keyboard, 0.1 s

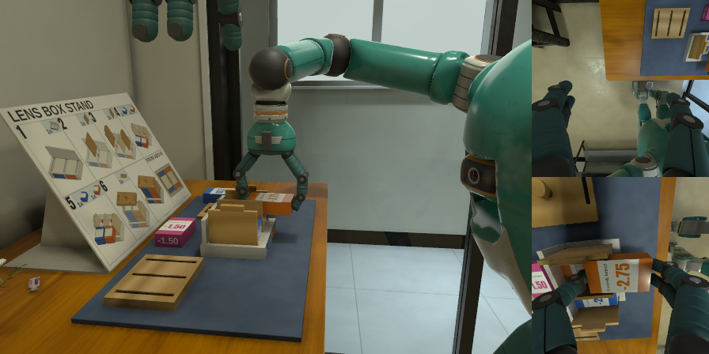R 8 236 738, 0 100 1, 98 0 -20, 80, tips 0 -51 145, 12 46 147, -12 46 146. L -47 -32 341, 0 100 0, 21 0 98, 126, tips 0 75 145, 12 -74 147, -12 -74 147. Base. Camera 1070, 0 25 97, 100 1 0

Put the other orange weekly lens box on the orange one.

R> a5 f3 w1 q1 x15
